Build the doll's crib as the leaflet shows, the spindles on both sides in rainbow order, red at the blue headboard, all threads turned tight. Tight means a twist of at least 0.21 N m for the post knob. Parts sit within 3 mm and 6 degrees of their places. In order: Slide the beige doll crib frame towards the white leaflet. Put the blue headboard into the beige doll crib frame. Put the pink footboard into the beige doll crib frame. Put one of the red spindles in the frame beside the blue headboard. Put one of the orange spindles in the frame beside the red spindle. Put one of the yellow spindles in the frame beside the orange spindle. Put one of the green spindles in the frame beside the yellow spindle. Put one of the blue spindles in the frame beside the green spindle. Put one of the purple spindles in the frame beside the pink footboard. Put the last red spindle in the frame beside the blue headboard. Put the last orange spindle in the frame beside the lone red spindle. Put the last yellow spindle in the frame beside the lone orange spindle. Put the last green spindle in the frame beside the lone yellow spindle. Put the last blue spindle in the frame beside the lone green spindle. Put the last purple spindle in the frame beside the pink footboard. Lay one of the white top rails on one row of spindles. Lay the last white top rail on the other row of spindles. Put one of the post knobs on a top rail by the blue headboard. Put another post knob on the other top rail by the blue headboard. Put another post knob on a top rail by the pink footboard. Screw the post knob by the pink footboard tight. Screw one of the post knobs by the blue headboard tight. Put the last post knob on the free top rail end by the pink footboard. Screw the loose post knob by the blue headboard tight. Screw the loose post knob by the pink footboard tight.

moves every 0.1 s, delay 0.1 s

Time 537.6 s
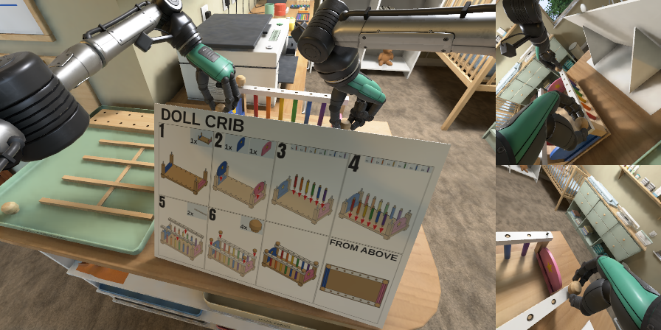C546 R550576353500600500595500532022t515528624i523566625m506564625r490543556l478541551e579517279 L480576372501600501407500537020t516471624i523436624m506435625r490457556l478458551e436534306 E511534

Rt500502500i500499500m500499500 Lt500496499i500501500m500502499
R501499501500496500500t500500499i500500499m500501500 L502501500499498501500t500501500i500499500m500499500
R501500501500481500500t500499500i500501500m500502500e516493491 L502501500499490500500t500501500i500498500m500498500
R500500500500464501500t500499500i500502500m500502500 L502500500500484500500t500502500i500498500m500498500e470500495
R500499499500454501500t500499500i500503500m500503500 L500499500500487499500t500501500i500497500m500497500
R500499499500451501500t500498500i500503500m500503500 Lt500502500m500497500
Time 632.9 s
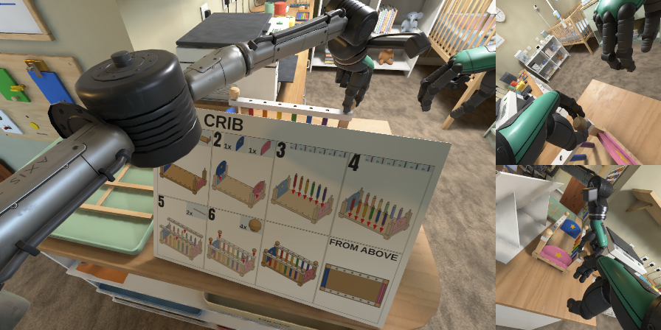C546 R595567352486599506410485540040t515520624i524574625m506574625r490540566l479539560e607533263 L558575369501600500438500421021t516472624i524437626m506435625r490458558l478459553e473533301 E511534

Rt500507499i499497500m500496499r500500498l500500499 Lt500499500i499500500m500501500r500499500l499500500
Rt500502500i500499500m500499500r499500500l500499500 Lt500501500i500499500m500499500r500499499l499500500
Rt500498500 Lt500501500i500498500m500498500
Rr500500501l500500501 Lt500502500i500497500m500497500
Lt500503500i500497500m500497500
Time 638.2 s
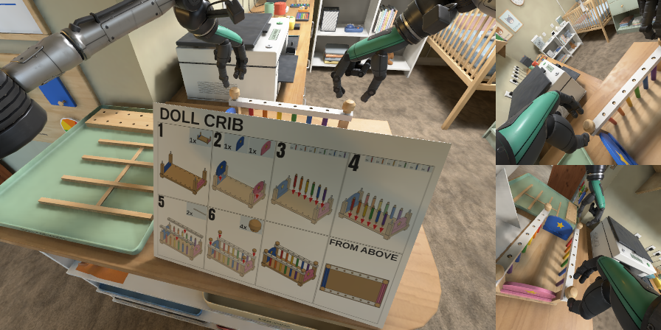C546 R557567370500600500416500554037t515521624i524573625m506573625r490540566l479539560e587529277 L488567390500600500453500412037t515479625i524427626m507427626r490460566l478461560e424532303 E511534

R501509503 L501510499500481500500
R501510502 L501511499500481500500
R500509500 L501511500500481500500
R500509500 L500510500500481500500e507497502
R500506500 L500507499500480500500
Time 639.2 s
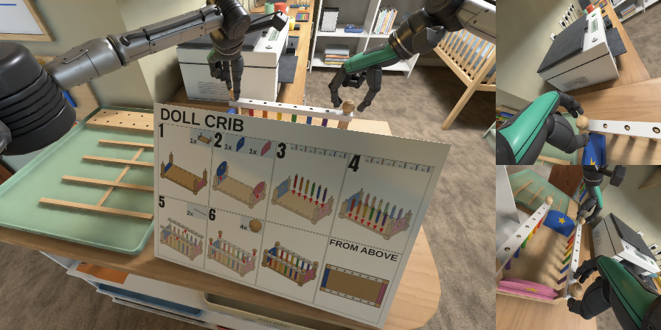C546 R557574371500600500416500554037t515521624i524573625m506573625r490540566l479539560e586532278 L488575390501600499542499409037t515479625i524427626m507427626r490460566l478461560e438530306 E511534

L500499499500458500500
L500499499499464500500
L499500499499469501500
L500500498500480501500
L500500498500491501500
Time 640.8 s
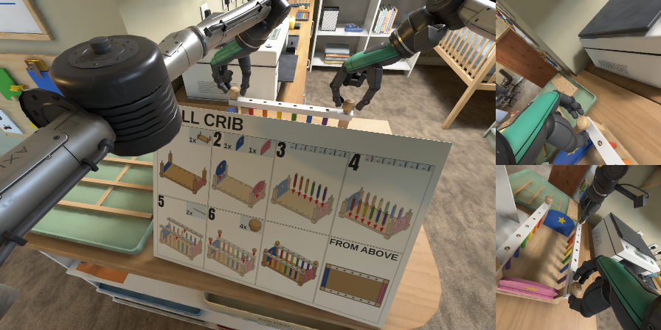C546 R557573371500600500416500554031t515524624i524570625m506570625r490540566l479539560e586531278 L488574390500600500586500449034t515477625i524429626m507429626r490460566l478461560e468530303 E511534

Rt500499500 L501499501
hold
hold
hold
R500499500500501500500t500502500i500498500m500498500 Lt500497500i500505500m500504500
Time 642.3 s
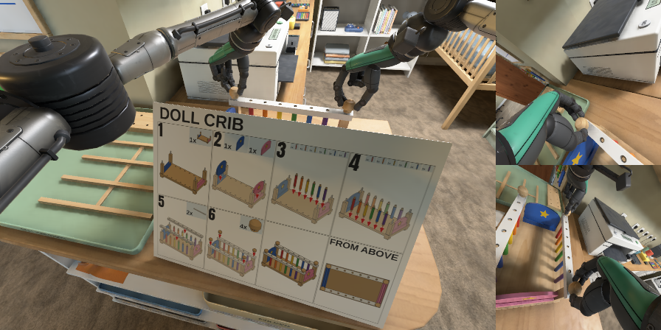C546 R558574371500600500440500580022t514529624i524565625m507566625r490540562l479540556e596528272 L489575391500600500563500422021t515471624i523436625m507434625r490460561l479461555e449530306 E511534

R500500499500542499500t502509498i499495499r500500497l500500498 L500499499500542500500r500500497l500500498
R500500499500547499500l500500498e499472495 L499499499501546499500
R500500499500548500500m500495498r500501497l500501498 L499499499501547500500r500499498l500499498
R500501499499550500500 L499499499500549500500e467506493
R500501499499552499500 L499500499500551500500
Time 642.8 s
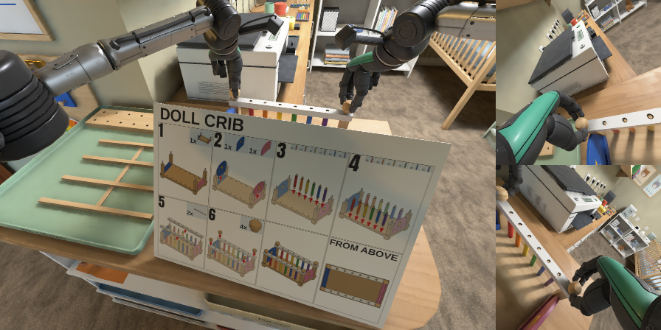C546 R557574371499600500522501598021t515529624i524565625m506565625r490541558l478541553e594517271 L489575390500600499481499402021t516471624i523436625m507434625r491460557l479460552e428533304 E511534

R500501499499552499500r500501499l500501498e463488518 L499500499500551500500r499499499l500499499
R500501499500552499500 L498500499501550500500
R500501499499550499500 L499501499500549500500
R500501499499548499500r499501499 L499501499500547500500t499492498r500498499
R500501499499542499500 L499502499499541500500
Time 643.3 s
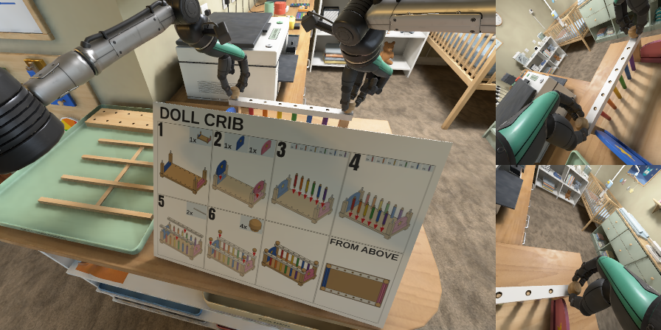C546 R557574371499600500584501554021t515529624i524565625m506564625r490542557l478542551e574516280 L488574390500600500418500443021t516470624i523436625m507434625r490458556l478459551e430537305 E511534

R500500498499526499500 L500502499500525500500
L500502498500510500500
hold
hold
R500501499m500497499r500501500 Li500505499
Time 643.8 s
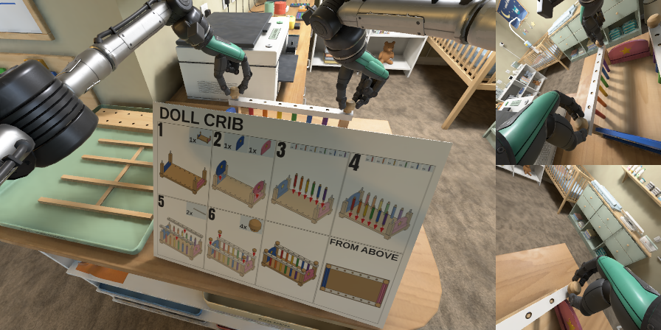C546 R557573371500600500594500534021t516529624i524565625m506564625r490542556l478542551e566519283 L488574390501600500407501463021t514471624i523436625m507434625r490457556l478459551e437536306 E511534

Rt500504499i499498499m500498499 L500501499t500496499i500502499m500503499
R500501499500496500500t500499500i500501500m500501500r500499500e504495498 L500501500500496500500t500501500i499500500m500500501
R500501499500481500500r500499500e522489493 L500501500500481500500i500499500m500499500
R500500500500465501500t500499500i500501500m500502500 L500500501500464500500t500501500i500498500m500498500
R500499500500454501500t500498500i500502500m500502500e548487481 L500499500500454499500t500502500i500498500m500498499e465495493
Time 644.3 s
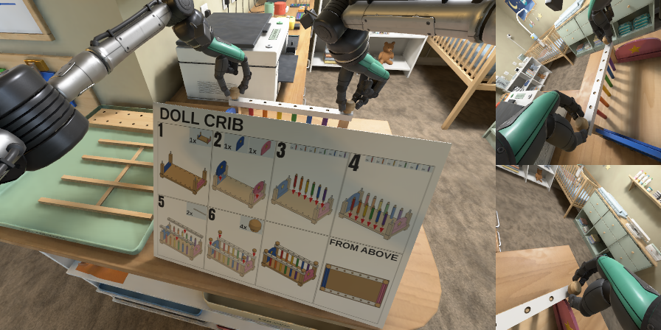C546 R557574371500600500584500555025t516527624i524567625m506566625r490542556l478542551e574516280 L488575390500600500419500442025t514472624i524434625m507432625r490457556l478459551e430538305 E511534

R500499499500450501500t500497500i500503500m500504500 L501498500500452499500t500503500i500498500m500498500
R500499499500448501500m500503500 L502498500499450499500i500498500
R500499500500447502500i500502500m500503500r500498502l500499501e539509482 L503499501499448499500
R501499501500448502500r500499506l501498505 L502499501500448499500t501501500i500498500r500500503l500500502
R501499501501449502500t499499500i500501500r500499506l500499504 L502499501500450500500t501502500r500501504l500501503e530489506
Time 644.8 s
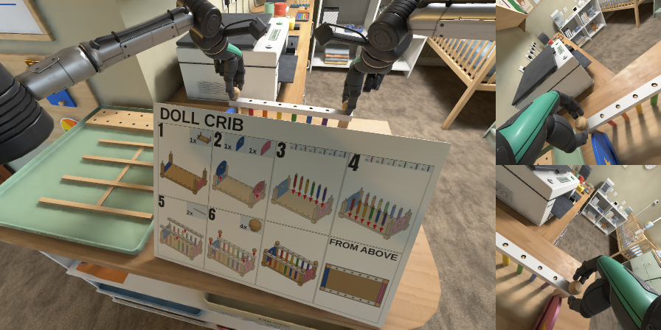C546 R557574371500600498511501599031t516524624i524570625m506570625r490540559l478540553e593517271 L488575390501600499492499400030t514475624i524431625m507430625r490457557l478459552e427533304 E511534

R500499501501450502500l500500504 L501499501500451500500m500499500r500502507l501502506
R500498501501451501500r500500502l501499504 L501498501500451500500i500499500
R500499501501455501500r500500502l501499504 L501500500499454500500r500499503l500500503
R500499500501466502500r500500502 L501500499499465500500r500500502l500500502
R499500500500476502500r500500502 L500500499499476500500r500500502
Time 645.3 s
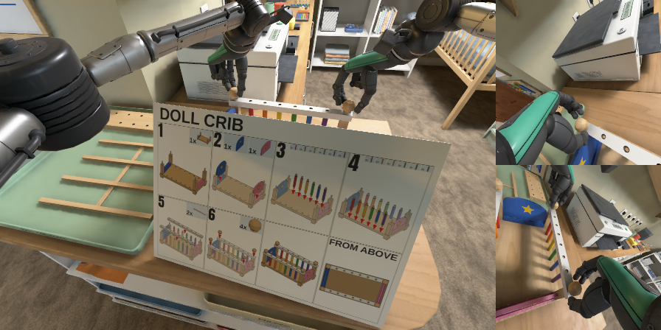C546 R557574371500600500436500577033t515523624i524571625m506570625r490540565l479539559e595529272 L489575391501600500567500426033t515477624i524429625m507429625r490459564l478461558e448530306 E511534

R499499500500482501500 L499500499499482501500
R499499500500483500500r500500501 L500500499499484500500r500501501l500500501
R500499500500484500500 L501500499500484500500r500501501
R500500500500484500500 L500500499500484500500
R500500500500489500500 L500500499500488501500
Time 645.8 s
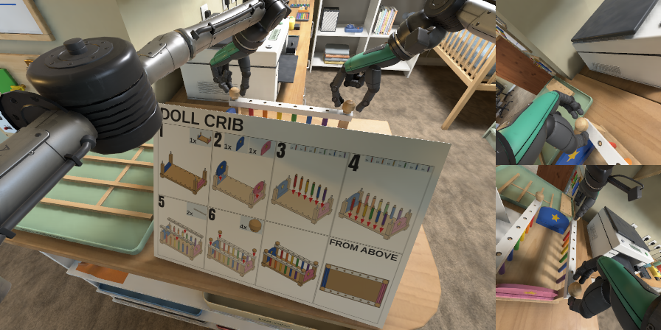C546 R557574371500600499417500555033t515523624i524571625m506570625r490540566l479539559e587532277 L489575391501600500585499448033t515477624i524429625m507429625r490460566l478461560e466531303 E511534

R500499499500495500500
hold
L499499499
hold
R500500500
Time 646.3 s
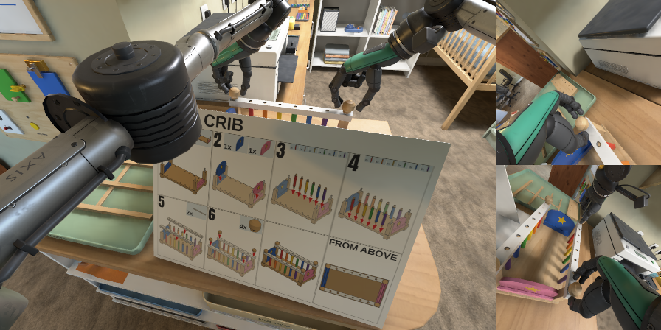C546 R557574371500600499416500554033t515523624i524571625m506570625r490540566l479539559e586532278 L489575391500600500586500449033t515477624i524429625m507429625r490460566l478461560e474531301 E511534

hold
hold
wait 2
Rt500501500i500499500m500499500 L500500500500501500500m500501500
R500500500500501500500t500504500i500496500m500496500 Lt500497500i500504500m500505500
R500500500500502500500i500496500 L500499500500502500500
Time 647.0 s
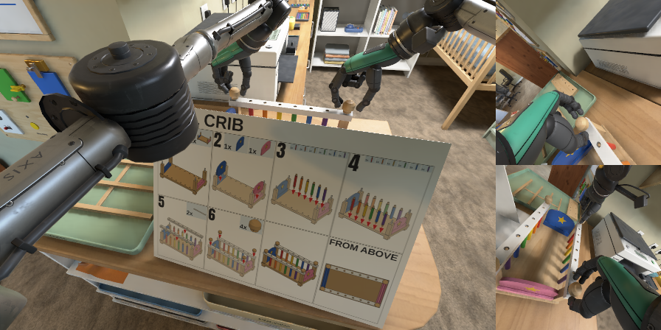C546 R557574371500600499416500554030t515525624i524569625m506569625r490540566l479539559e586532278 L489575391500600500586500449031t515476624i524430625m507431625r490460566l478461560e472531302 E511534

R500499500500502500500t500504500i500496500m500496500 L500499500i500504500m500505500
R500499499500502500500t500501500i500499500m500499500 L500499500500502499500t500497501i500504501m499500500
R500499500500503500500t500504499i500499500m500499500 L501500500500503499500m500499500
R500500500500510500500t501510498i499496499m500497499r500500497l500500498 L501500500500511500500t500497501i500502500
R499500500501518500500t501510498l501500497 L500500500500519500500t500497499i500502499m500504499e455497511
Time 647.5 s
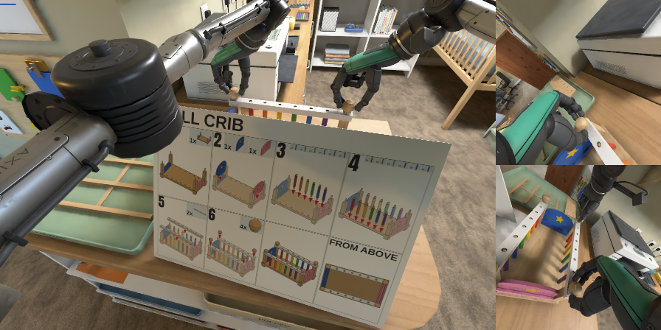C546 R557574371500600499418500558024t515527624i524566625m506566625r490540566l479539559e588532277 L489575391501600500584499445024t515472625i524435626m506432626r490460566l478461560e464531304 E511534

R499499499501524500500t501507498i499498499m500498499r500500497 L499499499500523500500t500499499i500501499
R500499499500525500500t501510498i499495499m500496499r500500497l501501497 L499499499500524500500m500505500
R500500500499531500500m500495499 L500499499500531500500t499498500
R500500500499540499500t502510498r500500497l500500498e510478489 L500499499500540500500m500504499
R500500499500547499500t502512497i500495499m500495498r500501497l500500498 L499499499500546500500m500505498
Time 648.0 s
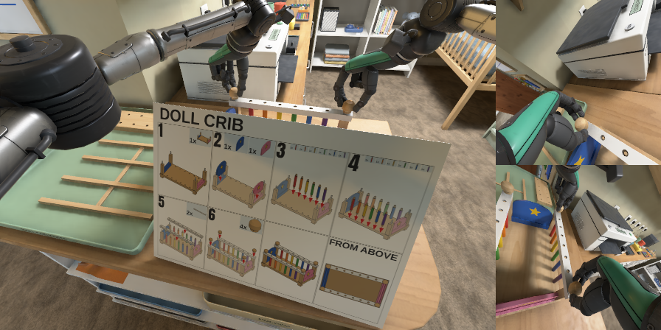C546 R557574371500600499452501588021t514528624i523564625m506565625r490540561l479540555e597527271 L489575391500600500550500414023t515472624i524436625m506434626r490460566l478461560e440530306 E511534

R500500499500549499500i500494499m500494498l500500498 L499500499500549499500t499497500
R500500500500551500500t502513496r500501498l500501498 L500500499500550499500t499496499e463506493
R500500500500552499500t502511497r500501498 L499500499500551500500
R500500500500553499500t502510497i498495498m500494498l500501499e465485517 L499500499501551500500m500505498
R500500499499552499500t502509498m500495498r499501499l500501499 L499500500501551500500t499496499
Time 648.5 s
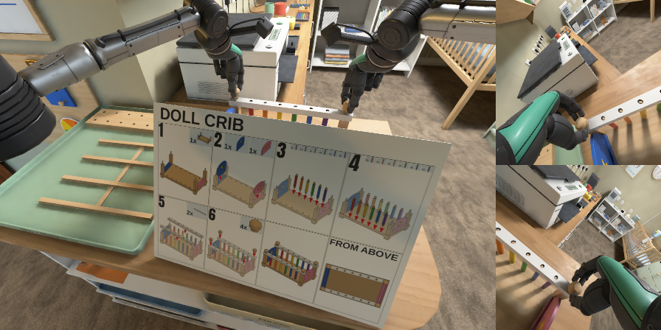C546 R557574371499600500544500590021t515529624i524564625m506565625r490542557l478541552e589517274 L488575390499600499459499409022t515472625i524435625m506435626r490460566l478461560e425534304 E511534

R500500499499551499500t501508498i499496499r499501499 L499500500500549500500i499502500
R500500499499548499500t501510497r500501499 L499501499500547500500t499495499
R500500499499543499500t501512497i499494499 L500501498500543500500m500505498
R500500498499529499500 L500501498500529500500
Ri499495498 L501501498500513500500t500495499i500503499
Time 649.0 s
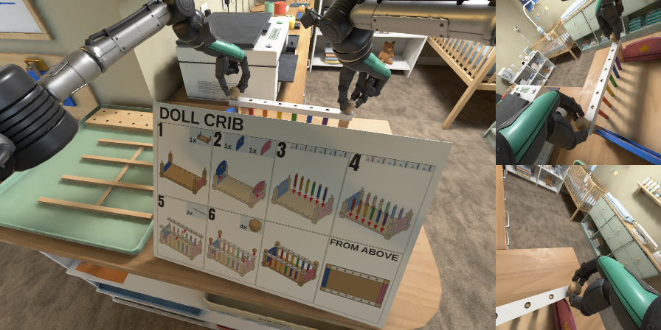C546 R557574371500600500593501536021t515529624i524564625m506565625r490543556l478541551e567520282 L488574390501600500408501461022t514472625i523435626m506435625r490460566l478461560e437536306 E511534

Rt501509498i499496499m500496499 Li500503499
Lt501494499
Rt501511497i499495498m500495498 Li500503500m500506498
Rt500506499i499497499m500497499 Lt501499499i500497500m500500499
R500500499500499500500t500501500i500499500m500499500 L500500499500499501500t501502499i500494500m500497499
R500499499500490500500t500499500i500501500m500501500 L499500499500490501500t502502499i500493499m500497499
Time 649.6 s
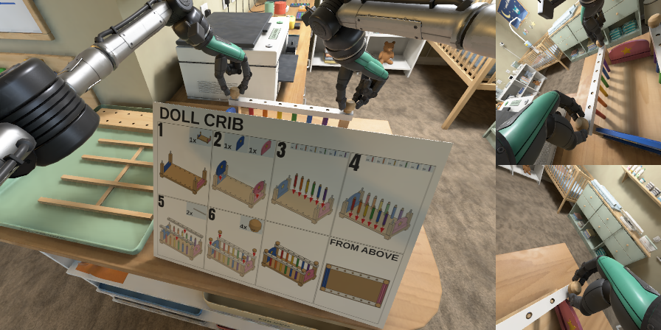C546 R557574371500600499594500533022t516528624i524565625m507565625r490543556l478541551e566521283 L488574390501600500407501463023t514473624i524434625m506434625r490460566l478461560e438536306 E511534

R501500499500474501500t500499500i500501500m500502500e532486489 L499499500500474500500t502503500i500496500m500497500e468501495
R501500500500460501500t500498500i500502500m500502500 L500498500500460499500t501503500m500497500
R500499499500452501500t500498500i500503500m500503500 L502497500500453499500t500503501m500498501
R500500499500449501500t500497500i500503500m500503500 L502498500500451499500
R500499500501447502500r500498502l500499502e544503478 L502499501500449499500m500499501
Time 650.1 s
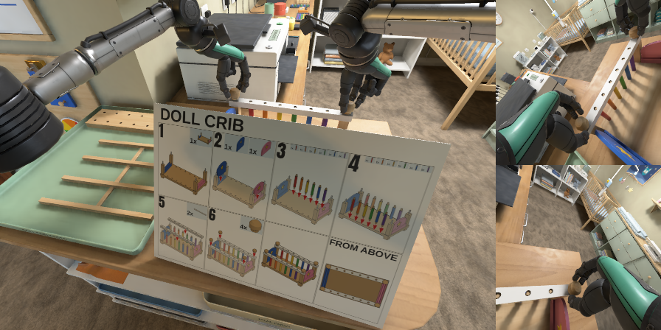C546 R557574371501600499562501578028t516525624i524569625m507568625r490543556l478541551e586517276 L488575390500600499441499419033t516477624i524429625m506430625r490460566l478461560e425535304 E511534

R500499501501447502500i500501500m500502500r500497503l500499504 L502499501500448499500
R500498501501448502500t499499500i500501500r500499506l500499503 L502500501500449499500e523487505
R500498500501449502500r500500504l501499505 L502499501500450500500
R501499500501450502500r500500503 L501499501499451500500
R501499501501451501500r500500502l501499504 L501499500499451500500
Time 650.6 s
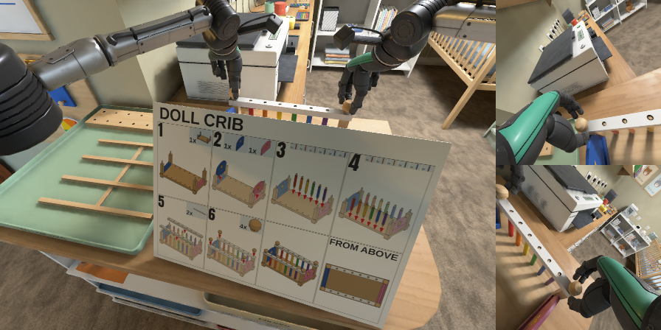C546 R557574371500600499471501596033t515523624i524571625m507571625r490540562l479540557e597525271 L489575391501600500532500405034t516477625i524429625m506429626r490460566l478461560e436530306 E511534

R500500501501459501500r500500502l500500502 L500499500499459500500
R499499501501471502500r500500502 L500500499499471501500
R499499500501480502500r500500502e489506508 L499500499499480501500
R499499500501483501500r500500502 L500499499500483500500
R500499499500484500500 L500499499500484500500
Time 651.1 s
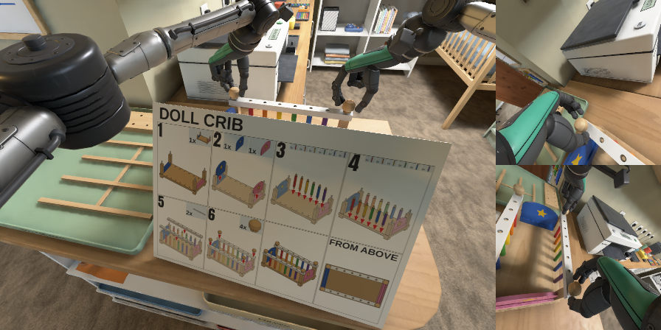C546 R557574371499600500430500571033t515523624i524571625m507571625r490540565l478539559e592531274 L489575391501600500572499431034t516477625i524429625m506429626r490460566l478461560e456530306 E511534

R500500500500484500500 L501501500500484500500
R500499501500485500500 L500501499499485501500
R500500500500490500500 L500500498500490501500
hold
hold
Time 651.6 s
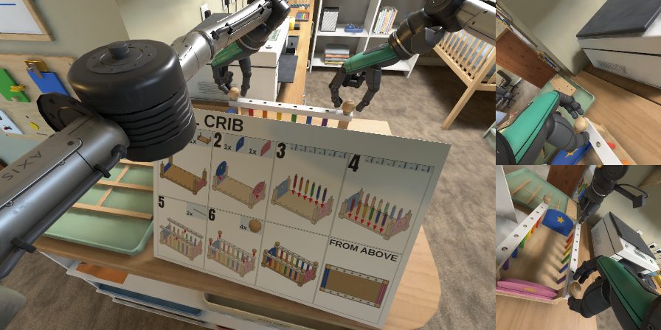C546 R557574371499600500415500553033t515523624i524571625m507571625r490540566l478539559e585532278 L489575391501600500586500449034t516477625i524429625m506429626r490460566l478461560e473531301 E511534

hold
hold
hold
R500500500500501500500t500503500i500497500m500497500 Lt499496500i500503500m500504500
Rt500505500i500495500m500495500 L500499500500501500500t499494500i500505500m500506500
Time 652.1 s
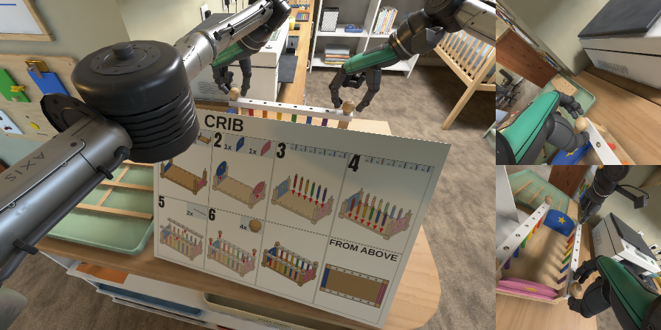C546 R557574371500600500416500554032t515524624i524570625m507570625r490540566l478539559e585532278 L489575391500600500586500449032t515477625i524430625m506430626r490460566l478461560e473531301 E511534

R500499499500502500500t500505500i500495500m500495500 L500499500500502500500t500494500i500505500m500506500
R500499499500502500500t500501500i499500500m499500500 Lt500498499i500501500m500501499
R500499500500502500500t501505498i499499499m500499499r500500499 L500500500500502499500t501495498i500501499m500503498r500500499l501500499
R500500500500503500500t501511497i499496499m500496498r500500497l500500498 L501500500500503499500t501493498i499502499m500504498r500500497l501500497
R500500500500510500500t502516495i499493498m500493497l501500497 L500500500500510500500t501493498
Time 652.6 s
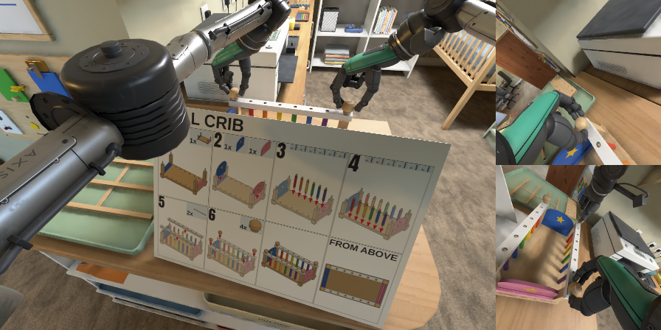C546 R557574371500600499418500557023t515528624i523566625m506566624r490540565l478540559e587532278 L489575391501600500584500446022t515471624i524434625m506433625r490460565l479461558e467530303 E511534

R499499500500518500500t501512497i500495499m500496499r500500497 L500499500500518500500t500495499i500501500r500500497l501500497
R499499500500523500500t501513497i500495499m500495499r500500497l501501498e522491487 L500499500500524500500t500494499i500502500r500500497e451496509
R499499500500524500500r500500497l500500498 L500499500500525500500t500493498i500503499m500506498r500500497l500500498
R500499500500530499500t502515496i499494498m499494498r500500497l500500498 L500499500500530500500t500491498r500500497l500500498
R500500500500539499500t503515496r500500497l500500498 L499499500500538500500r500500497l500500498
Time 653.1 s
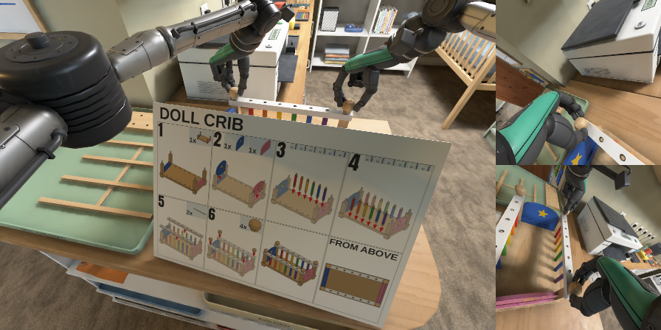C546 R557574371499600499440500580021t514529624i524564625m507565625r490540560l479540555e596528272 L489575391500600500562500422021t516470624i523436624m506433625r490460560l479461555e446529306 E511534

R500500499500546499500t503516496m499493498l500501498 L498499499500545500500t499490498i500502500m500508498l500499498
R500500499500549500500i499493499r500501498l500501498e494473499 L498500499500549500500t499488497i500503500r500499498l500499498e454504494
R500500500500551500500l500501498 L498500500500550500500t498485495i499504499m500509496
R500500500499552499500t502514496i498492498r499501499 L497500500500551500500t498487496i499503499m500508497l500499499
R500500500499553499500t502512497i498493498m500494498r499501499l500501499 L497500501500551499500t497489497i500501500m500507498r499499499
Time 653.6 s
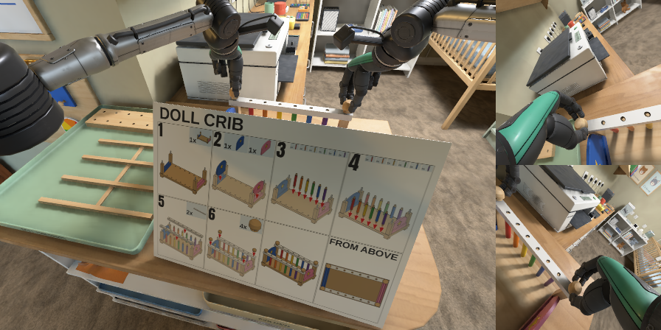C546 R557574371499600500516500599020t515530624i524565625m505565625r491541557l478541552e592517272 L489575390499600499487499401019t517469624i523437624m506434625r491459557l479459552e426532304 E511534

R500500500499553499500t502510497i499494498m501495498e458492520 L497500501500551499500t497490497l500499499
R500500500500551499500t501508498i499495499m501496499r500501499 L497501501501550500500t497491497r499499499
R500500500499548499500m500497499r500502499 L497501501501547500500t496492498i500501500m500506498r500498499
R500500499499544499500 L497502501500544500500t496493498i499500500m500505498
R500500499499530499500i499496499 L499502501500530500500
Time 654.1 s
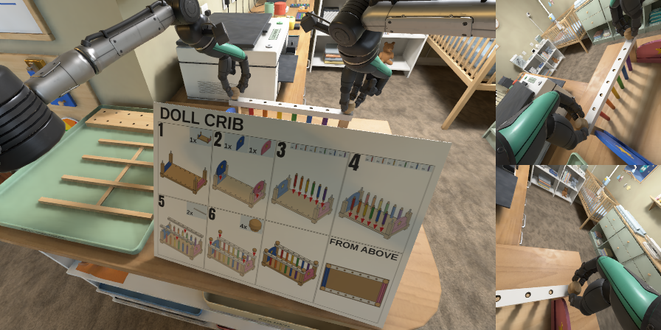C546 R557574371499600500586501551022t516529624i524565625m506565625r490543556l478542551e571518282 L489574390500600500416500446020t517470624i524436625m507434626r490458556l478458551e433537306 E511534

R500500499500514499500t501508498m500498499 L500502500500514500500t495494498
R500500499500503500500 Lt495493498i500501500
Rt501507498 Lt496491497i500501499
Rt501508498i499494498 Lt497490497i500502499m499506498
Rt500505499i499497499m500499500 Lt498494499i500501500m500503499
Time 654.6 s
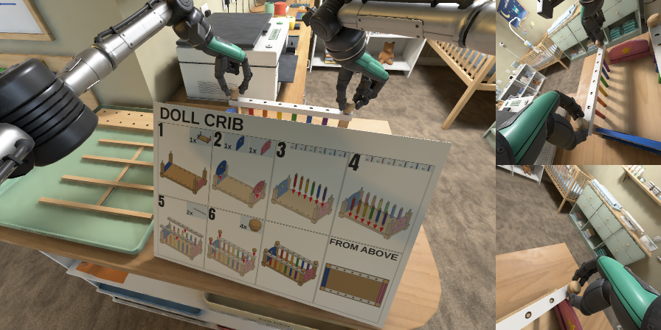C546 R557574371500600500594500533021t516529624i524566625m506564625r490543556l478542551e566520283 L488574390500600500407500463021t516471624i523436625m506434625r490457556l478458551e437536306 E511534

R500500500500499500500t500501500i500499500m500499500 Lt500499500i500500501m500501500
R500500500500492500500t500499500i500501500m500501500 L499501501500492500500t500501500i500499500m500499500
R500500501500477500500t500498500i500501500m500502500e526488491 L499501502499476500500t500502500i500498500m500498500e472501495
R500500501500463500500t500498500i500502500m500503500 L500500501499463499500t499502500i500497500m500498500
R500499500500454501500t500498500i500503500m500503500 L501498500500455499500t500502500i500497500m500497500
R500499499500451501500t500497500i500504500m500503500e546495479 L502498500500452499500t500503500i500497500m500497500
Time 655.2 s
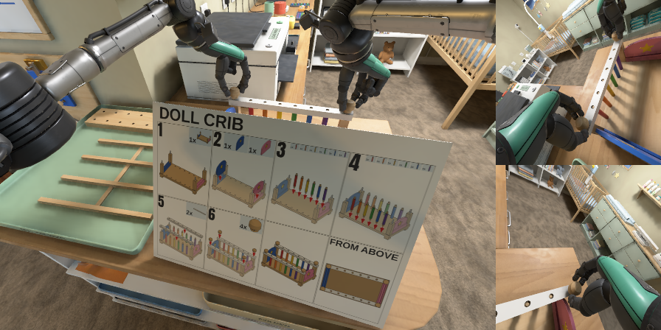C546 R557574371500600499577500564027t516526624i524568626m506567625r490543556l478542551e580516278 L488575390500600499426500433027t516474624i523433625m507431626r490457556l478458551e426535304 E511534

R501499499500448502500r500499502l500499501 L502498500500449499500r500502502l500501502
R500499500500447502500i500501500m500502500r500498506l501498505 L502499501500448499500r500501504l500501503
R500500501501448502500r500499504l500499503e530515485 L502500501500448499500t499501500i500499500r500503505l501503504e522487505
R500500501501450501500r500497504l501499505 L502500501499450499500t499501500r500501506l501501505
R501499501501451501500r500498504l500499504 L501499501499451500500
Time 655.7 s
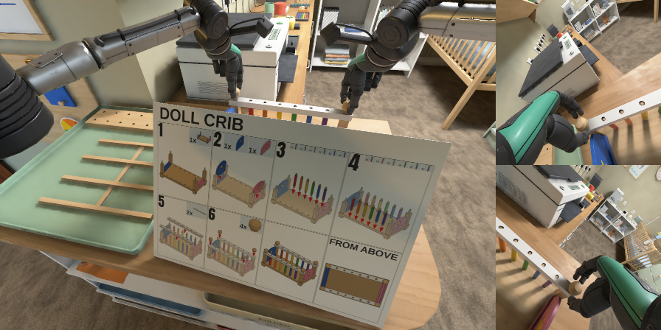C546 R557574371500600499499501600033t516523624i524571626m506570625r490542561l478540555e596520270 L489575391501600500505500400032t515476624i523430625m507429626r490460561l479461555e431530305 E511534

R500499500501451502500 L501499500499451500500t500501500r500499503l500500503
R500499501501456502500r500500502 L501500499499456501500r500500502
R500500501501468502500r500500502l501500501 L500500499499468501500r500500502l500500502
R499500500500479501500t499499500 L500500499499479501500
R499499499500483501500r500501501 L499500499500483500500
